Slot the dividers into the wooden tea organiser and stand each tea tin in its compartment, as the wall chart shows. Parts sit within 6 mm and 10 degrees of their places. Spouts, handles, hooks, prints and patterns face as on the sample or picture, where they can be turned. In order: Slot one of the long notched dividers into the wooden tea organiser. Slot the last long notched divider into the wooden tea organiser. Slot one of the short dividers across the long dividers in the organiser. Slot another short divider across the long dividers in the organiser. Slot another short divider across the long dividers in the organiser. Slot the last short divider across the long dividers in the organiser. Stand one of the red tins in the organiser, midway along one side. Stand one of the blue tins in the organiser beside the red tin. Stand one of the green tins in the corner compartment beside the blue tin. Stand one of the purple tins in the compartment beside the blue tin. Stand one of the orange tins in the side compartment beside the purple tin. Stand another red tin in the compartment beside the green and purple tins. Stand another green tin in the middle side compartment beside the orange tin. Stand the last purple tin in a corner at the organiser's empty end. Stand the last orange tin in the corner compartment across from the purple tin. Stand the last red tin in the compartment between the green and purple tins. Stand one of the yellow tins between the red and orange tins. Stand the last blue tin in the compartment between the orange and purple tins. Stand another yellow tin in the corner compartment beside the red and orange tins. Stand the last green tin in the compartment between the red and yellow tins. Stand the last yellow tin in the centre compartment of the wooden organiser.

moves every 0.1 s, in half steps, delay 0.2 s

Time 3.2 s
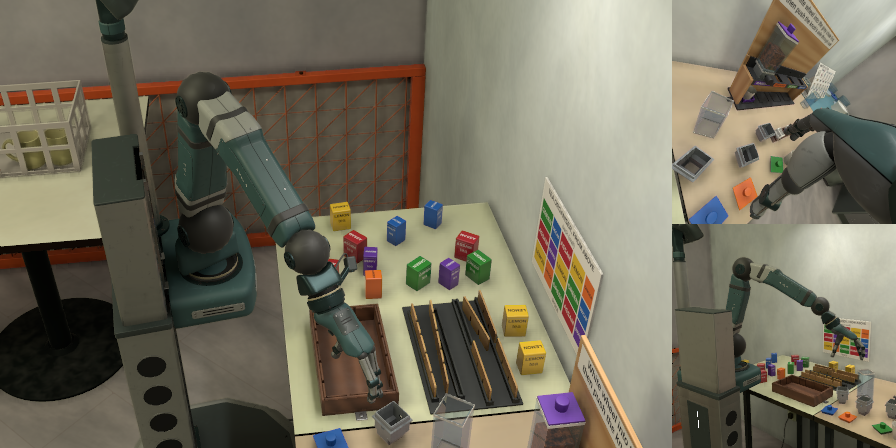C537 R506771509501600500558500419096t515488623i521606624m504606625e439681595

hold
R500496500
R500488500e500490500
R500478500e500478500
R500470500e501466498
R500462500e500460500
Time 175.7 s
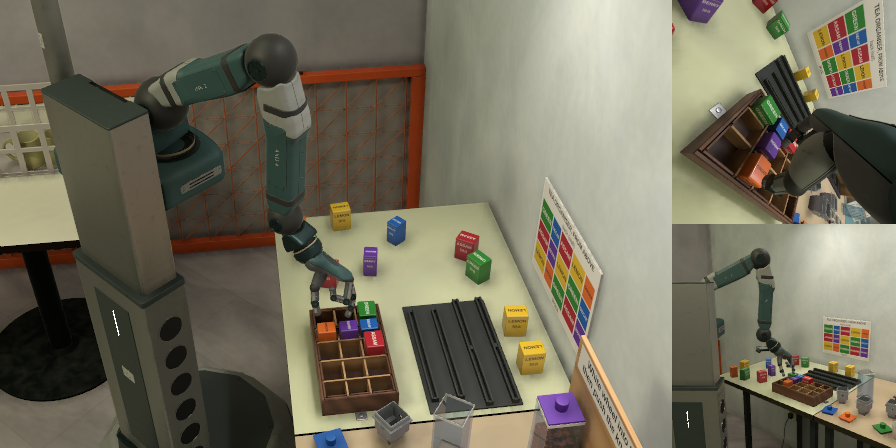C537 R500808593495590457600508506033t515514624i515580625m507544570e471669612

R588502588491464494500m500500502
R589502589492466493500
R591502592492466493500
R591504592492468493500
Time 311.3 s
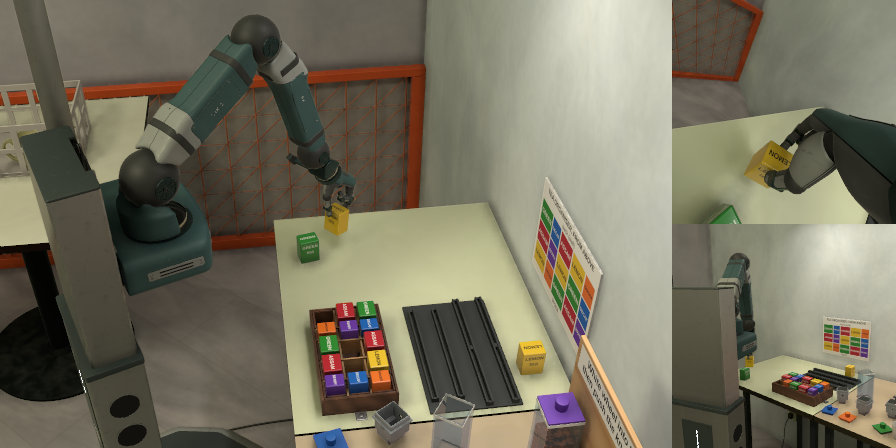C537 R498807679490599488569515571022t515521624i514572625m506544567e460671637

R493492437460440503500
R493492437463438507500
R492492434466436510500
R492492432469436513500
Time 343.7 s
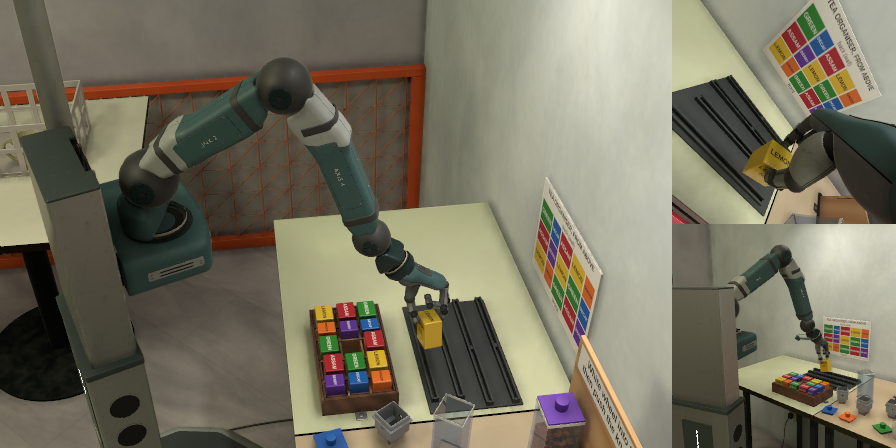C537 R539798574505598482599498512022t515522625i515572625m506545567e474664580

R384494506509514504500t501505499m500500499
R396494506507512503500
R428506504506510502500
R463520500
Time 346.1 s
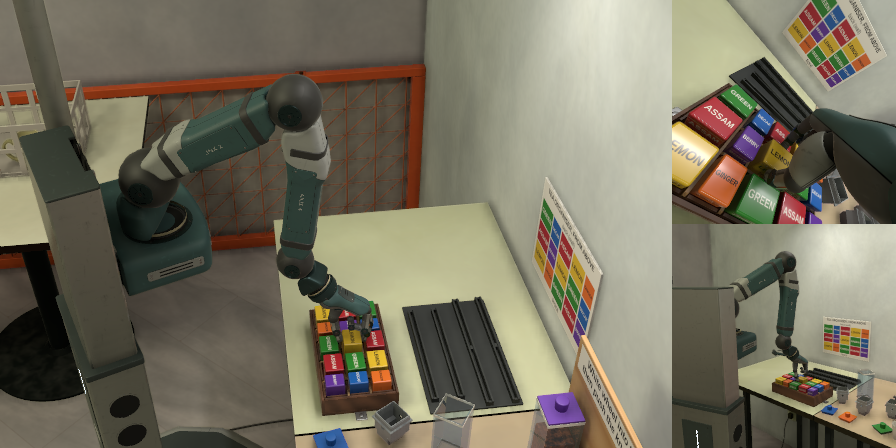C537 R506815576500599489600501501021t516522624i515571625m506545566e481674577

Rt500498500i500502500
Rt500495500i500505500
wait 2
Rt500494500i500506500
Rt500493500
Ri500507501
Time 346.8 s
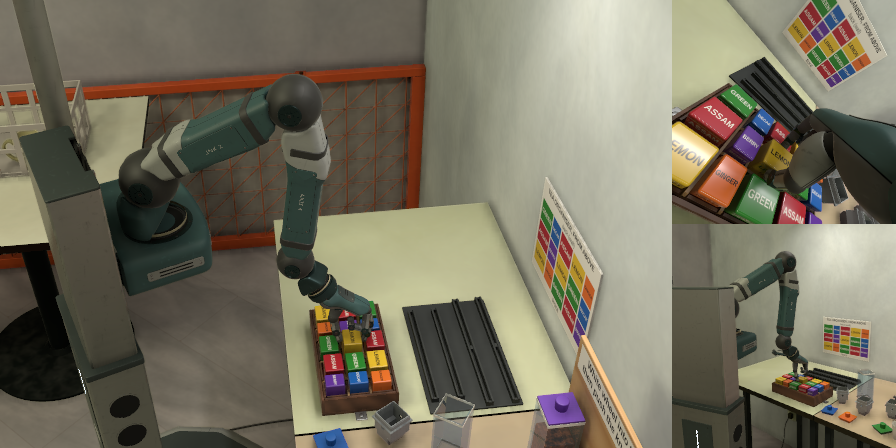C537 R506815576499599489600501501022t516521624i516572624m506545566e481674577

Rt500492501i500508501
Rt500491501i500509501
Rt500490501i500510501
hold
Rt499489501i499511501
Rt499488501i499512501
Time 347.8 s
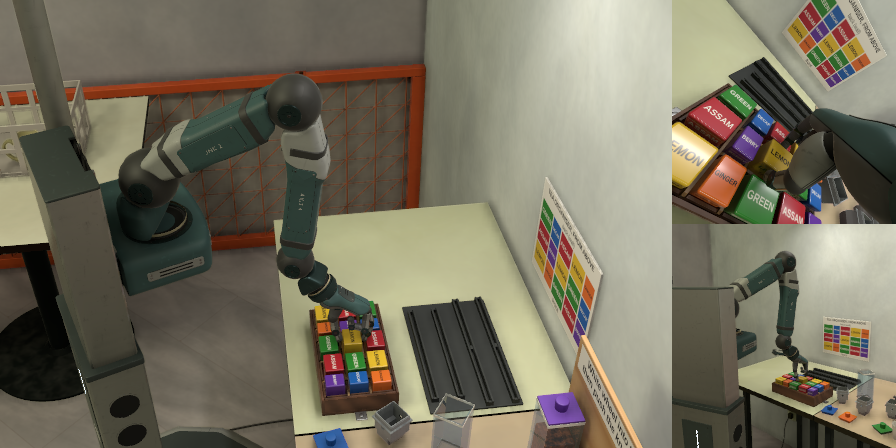C537 R506815576500599489600501501023t516520624i516572625m506545566e481674577

R498474499i499516501
R499450508500498500500t499487500
R502428527500492500500t500498500i500501500m500500502
R501428558500482500500t500508500i500492500m500499505
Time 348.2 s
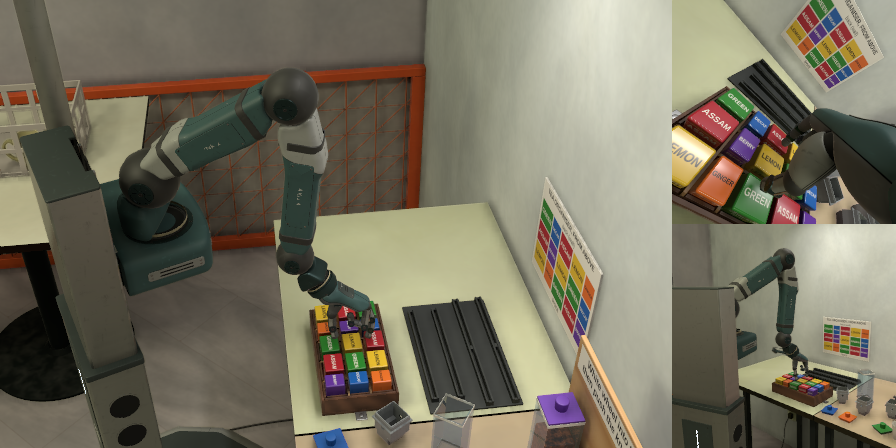C537 R506809576500599489600501501044t515507625i515587626m506545566e477668578

R503442596500472500500t500510500i500490500m500500505
R507456619500466500500m500499505
R505460629500464500500m500500504
R504460631502464501500
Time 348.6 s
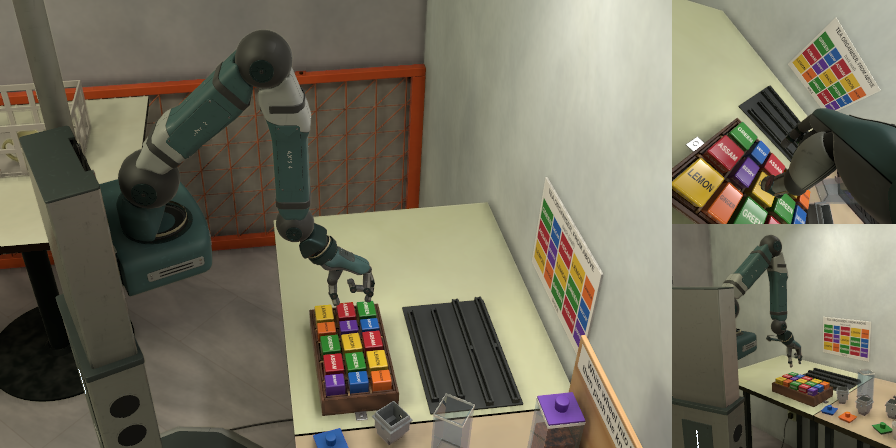C537 R507796594502599488598501520031t515515625i515578626m506544571e466656590

R503460633502464501500
R505462629502468501500
R502466619502472501500
R502472598502478501500
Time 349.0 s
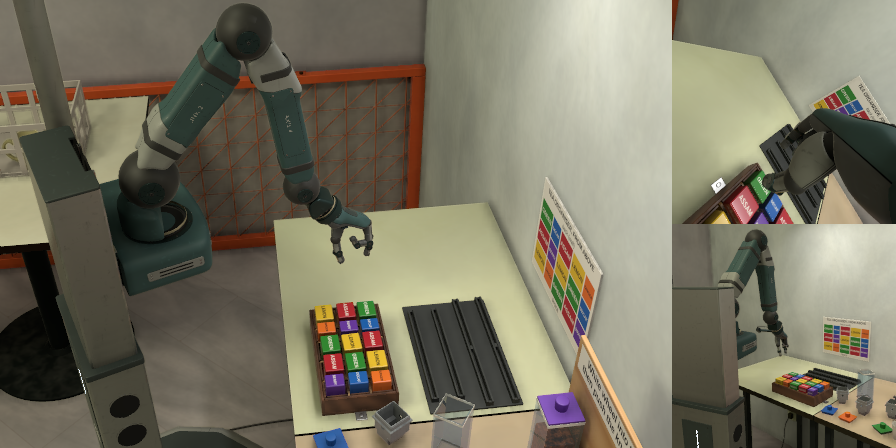C537 R508787621504599489590501545029t515516625i515577626m506544574e457650602

R501480569500484500500
R499488540500490500500
R499496519
hold
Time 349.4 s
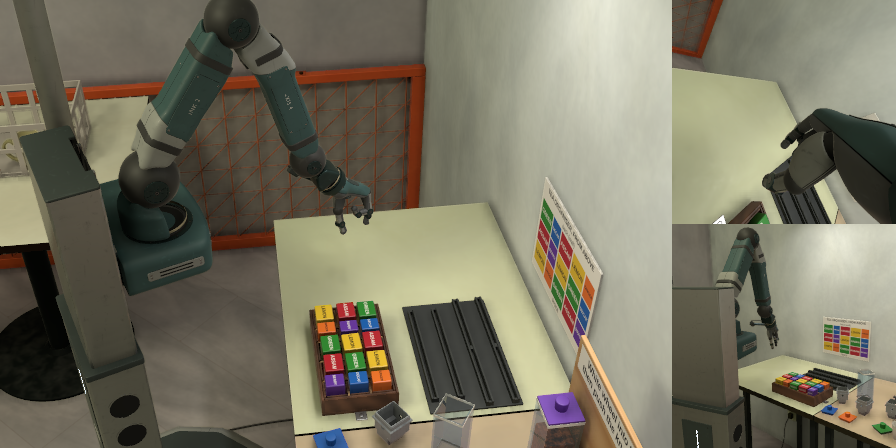C537 R509783635506599489583501556029t515516625i515577626m506544574e453648607

hold
hold
hold
R500500500
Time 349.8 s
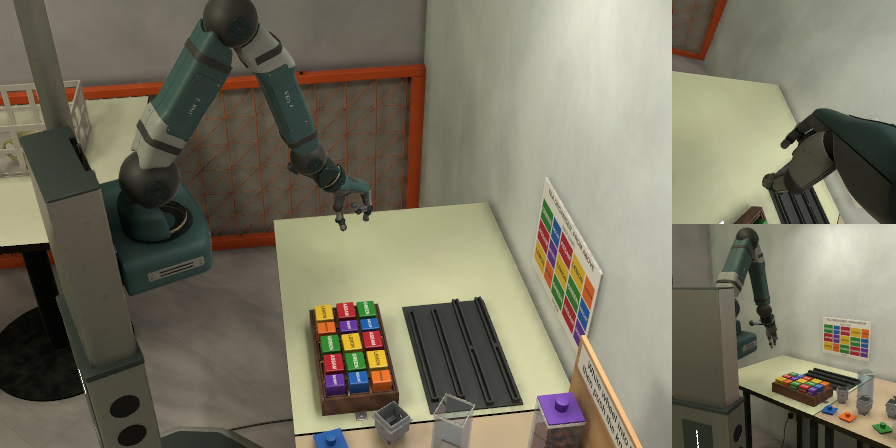C537 R508783636506599490583501556029t515516625i515577626m506544574e453649608

hold
hold
hold
hold
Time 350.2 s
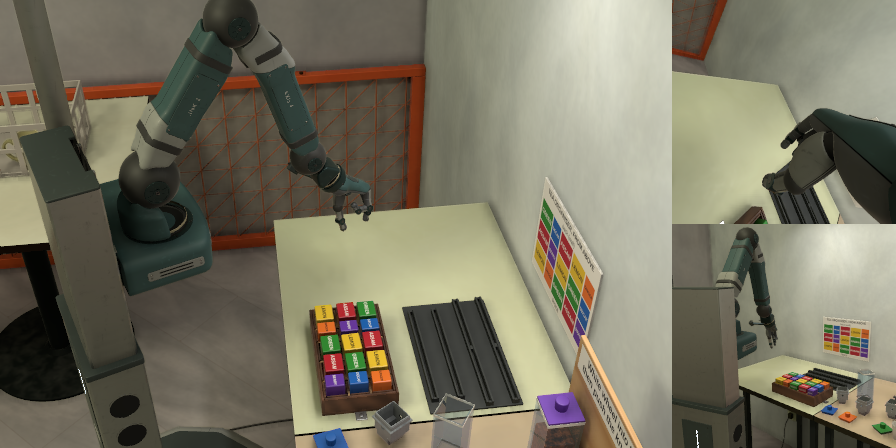C537 R508783636506599490583501556029t515516625i515577626m506544574e453649608

hold
hold
hold
hold
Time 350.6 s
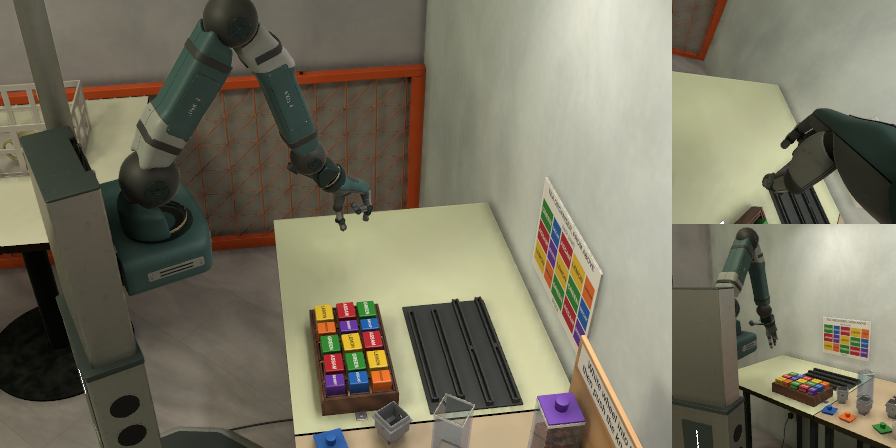C537 R508783636506599490583501556029t515516625i515577626m506544574e453649608

done
